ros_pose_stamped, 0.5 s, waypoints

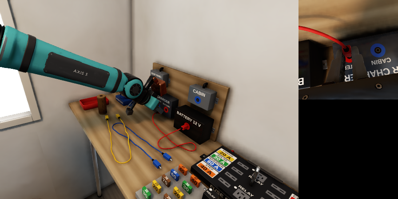R 686 252 59, 67 28 -69, -38 92 0, 13. Camera 441 -390 436, 26 86 -43, 96 -27 3
pose: {position: {x: 0.6860, y: 0.2522, z: 0.0589}, orientation: {x: -0.180, y: 0.901, z: 0.076, w: 0.386}}
gripper: {position: 0.0127}

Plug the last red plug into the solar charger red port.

pose: {position: {x: 0.6886, y: 0.2528, z: 0.0579}, orientation: {x: -0.164, y: 0.904, z: 0.070, w: 0.389}}
gripper: {position: 0.0003}
